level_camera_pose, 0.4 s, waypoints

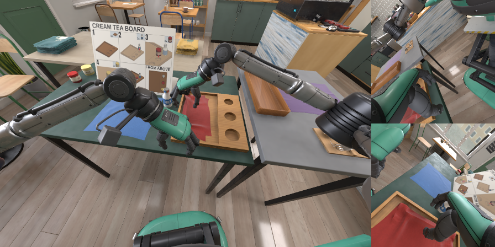R 10 334 376, -1 100 0, -99 -1 14, 57, tips 15 11 124, 24 83 126, 6 83 125, -10 40 66, -21 39 59. L -17 333 179, 0 100 0, -99 0 14, 57, tips 15 -10 125, 24 -83 125, 7 -83 125, -10 -40 66, -21 -39 59. Base. Camera 421, 2 77 64, 100 -3 0
R503584344499600500401499514057t500500500i500500500m500500500r500500500l500500500 L496583295500600500401500514057t500500500i500500500m500500500r500500500l500500500 B500500500

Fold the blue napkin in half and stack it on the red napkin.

R502584344500600500401500514058l499500500 L495583295500600500401500514058 B540590494
